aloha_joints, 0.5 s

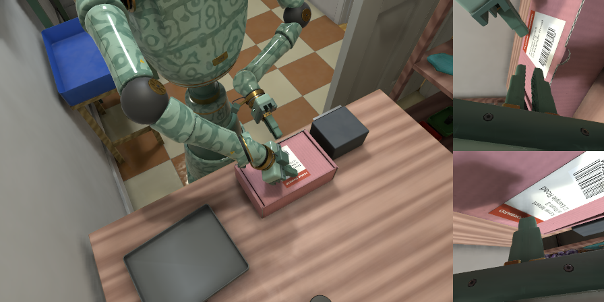R joints 85 18 -138 79 -5 -8 110, 526 -60 106, 41 52 -75, -78 62 1, 0. L joints 30 19 -92 96 -24 -83 31, 405 -2 123, 93 -21 -29, -29 6 -96, 10. Torso joints 505. Base. Camera 766 -428 930, -45 28 -85, 65 76 -9
[0.523, 0.330, -1.602, 1.676, -0.412, -1.457, 0.543, 0.09, 1.481, 0.316, -2.403, 1.380, -0.083, -0.143, 1.923, 0.00, 0.505, 0.000, 0.000, 0.000]

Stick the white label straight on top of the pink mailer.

[0.541, 0.583, -1.615, 1.895, -0.427, -1.435, 0.567, 0.09, 1.480, 0.315, -2.440, 1.506, -0.118, -0.291, 2.040, 0.00, 0.505, 0.000, 0.000, 0.000]
